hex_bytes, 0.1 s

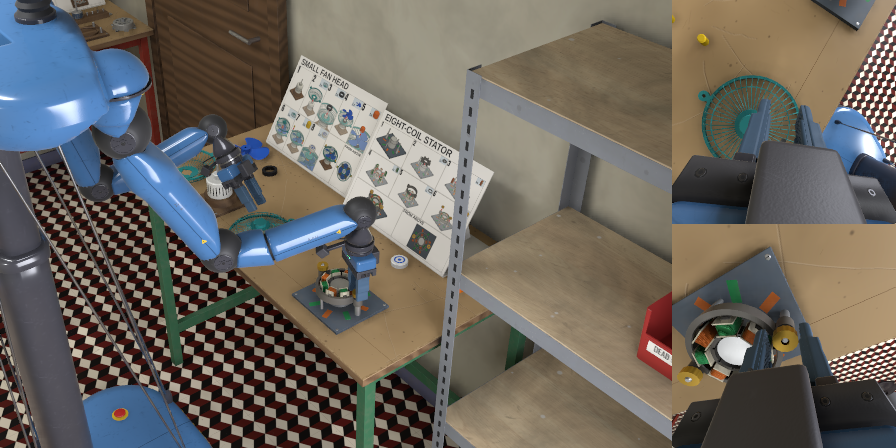R 53 1321 1610, 0 100 1, 37 1 -93, 33. L -211 1267 1903, 47 84 -28, -52 0 -86, 30. Base. Camera 1403, 0 57 82, 100 0 0

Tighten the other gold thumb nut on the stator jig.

8047FE8047FF7FC57AA4D800800800800800800AEF800800800
